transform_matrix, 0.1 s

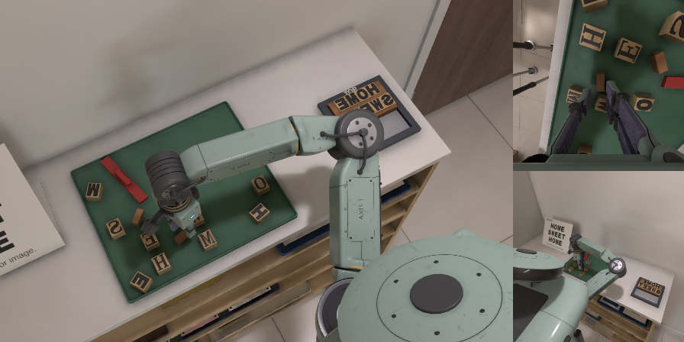R 610 117 64, 0 -1 -100, 99 16 0, 25. Base. Camera 147 267 1226, 36 -27 -89, -61 -79 -1
matrix: -0.162 0.987 -0.003 0.610 0.987 0.162 -0.006 0.117 -0.005 -0.004 -1.000 0.064; gripper: 0.025
base: 0.000 0.000 0.000

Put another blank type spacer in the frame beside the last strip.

matrix: -0.164 0.987 0.001 0.612 0.987 0.164 0.001 0.128 0.001 0.001 -1.000 0.063
